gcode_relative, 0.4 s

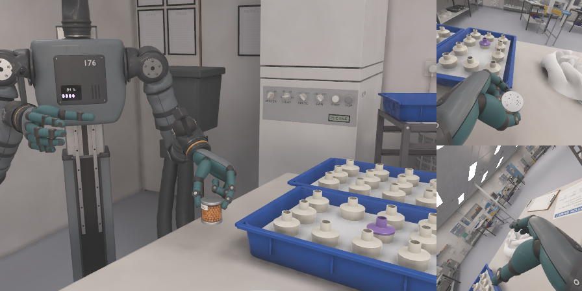R 425 -20 1042, 47 88 -5, 88 -47 2, 96, tips 15 -12 123, 21 106 124, 4 106 125, -13 107 122, -28 104 102. L 447 249 854, 60 -35 -72, -50 -87 0, 26, tips 15 -17 124, 15 -73 125, 6 -44 65, -10 -41 58, -21 -40 53. Camera 1330 -11 1200, -93 29 -23, 30 95 -1

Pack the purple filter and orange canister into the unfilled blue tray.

T1 G91 G1 X0.1 Y0.3 Z0.0
T2 G91 G1 X24.8 Y73.9 Z38.6 A0.0 B0.1 C8.6 S11.1
T2 M100 (middle) 0.0 -1.0 -1.5
T2 M100 (ring) -0.9 -0.7 -1.4
T2 M100 (little) -0.4 -0.7 -1.0
